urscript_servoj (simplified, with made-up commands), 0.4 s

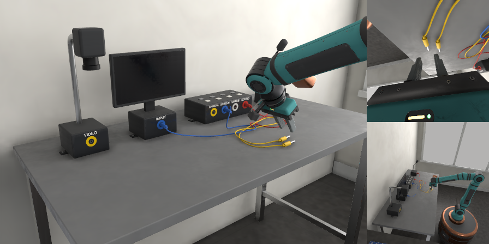R joints 2 -10 123 -39 70 103, 526 -147 873, 0 -59 -81, 100 0 0, 31. Camera -95 719 1235, 77 -56 -32, -59 -81 -1
servoj([0.0332, -0.1724, 2.1551, -0.6763, 1.2203, 1.7992])
rq_move(183)

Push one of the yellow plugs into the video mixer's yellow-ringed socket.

servoj([0.0350, -0.1563, 2.1861, -0.6885, 1.1838, 1.8285])
